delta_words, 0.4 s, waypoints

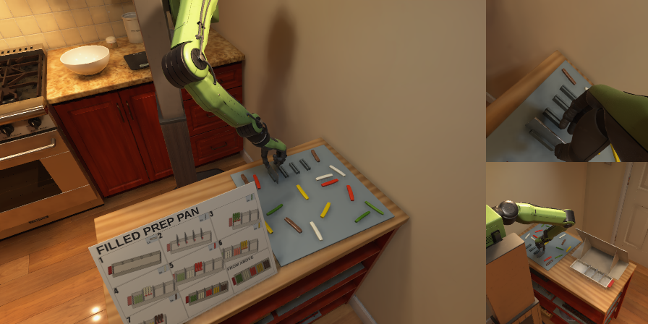R 100 742 756, 1 99 -15, 90 6 44, 23, tips 15 28 125, 24 65 126, 6 66 126, -10 40 66. Base. Camera 830, -1 69 72, 100 1 0

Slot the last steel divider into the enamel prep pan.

R right 6 down 39 away 10 tipnear 3 cw 2 tipright 5 open 1t500500500i500500500m500500500r500500500 B500500500
